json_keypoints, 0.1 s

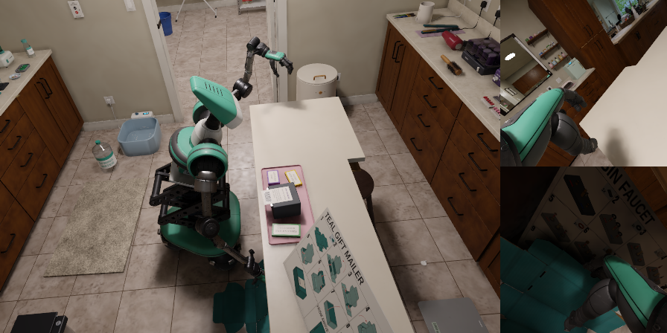R 344 -458 189, -20 -8 -98, 98 -3 -20, 96, tips 15 -12 123, 21 102 125, 4 106 125, -13 107 122, -28 103 103. L 560 255 1083, 36 -22 -91, -79 45 -42, 63, tips 14 -8 124, 24 -86 125, 6 -85 125, -10 -40 66, -21 -39 60. Base. Camera 363 -1425 2007, -2 73 -68, 99 -6 -8
{"right": {"points": [367.6, -448.4, 305.8, 286.8, -455.7, 200.0, 400.5, -459.5, 177.1], "thumb": [15.4, -12.4, 123.0], "index": [20.9, 102.2, 125.3], "middle": [3.9, 106.3, 125.2], "ring": [-12.9, 106.8, 121.6], "little": [-27.6, 103.1, 102.9]}, "left": {"points": [516.9, 280.4, 1191.8, 527.7, 273.1, 1065.6, 592.8, 236.0, 1100.3], "thumb": [14.5, -8.0, 124.3], "index": [23.6, -85.8, 125.3], "middle": [6.2, -85.3, 124.9], "ring": [-10.0, -40.2, 66.0], "little": [-21.1, -39.1, 59.9]}, "base": [0.0, 0.0, 0.000]}

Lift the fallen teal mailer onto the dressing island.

{"right": {"points": [367.8, -448.5, 299.4, 286.9, -455.6, 193.7, 400.5, -459.5, 170.6], "thumb": [15.4, -12.6, 123.0], "index": [20.9, 107.2, 123.3], "middle": [3.8, 106.8, 125.2], "ring": [-12.8, 106.7, 121.6], "little": [-27.7, 104.6, 101.5]}, "left": {"points": [517.0, 280.4, 1191.7, 527.4, 273.3, 1065.3, 593.1, 235.9, 1100.3], "thumb": [14.6, -7.8, 124.3], "index": [23.6, -85.1, 125.4], "ring": [-10.1, -40.4, 66.6], "little": [-20.7, -39.1, 60.0]}, "base": [0.1, -0.2, 0.000]}
